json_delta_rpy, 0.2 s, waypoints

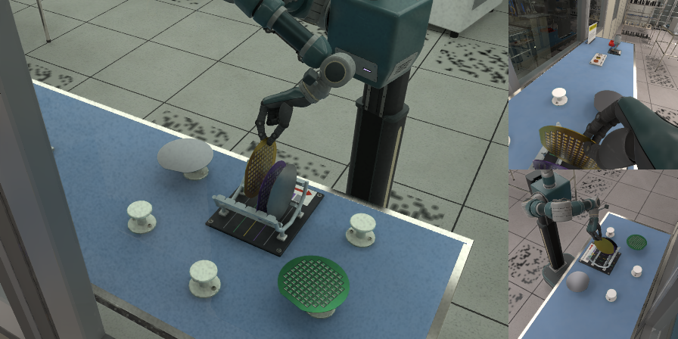R 448 33 218, 49 10 -87, 24 -97 3, 0, tips 15 41 124, 23 52 125, 6 52 124, -10 43 56, -21 39 53. Base. Camera 1197 742 981, -54 -55 -64, -71 70 0

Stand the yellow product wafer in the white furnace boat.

{"arm": {"position": {"x": 0.5, "y": 1.0, "z": -5.3}, "rotation": {"roll": -0.3, "pitch": -0.3, "yaw": 0.0}, "thumb": {"thumb_x": 2.0, "thumb_y": 14.9, "thumb_z": -6.0}, "index": {"index_x": -1.4, "index_y": -7.8, "index_z": -3.3}, "middle": {"middle_x": -0.8, "middle_y": -6.6, "middle_z": -3.9}, "ring": {"ring_x": -0.1, "ring_y": 0.2, "ring_z": -0.6}, "little": {"little_x": 0.6, "little_y": -0.1, "little_z": 0.4}}, "base": {"forward": 0.0, "left": -0.1, "turn_left": 0.0}}
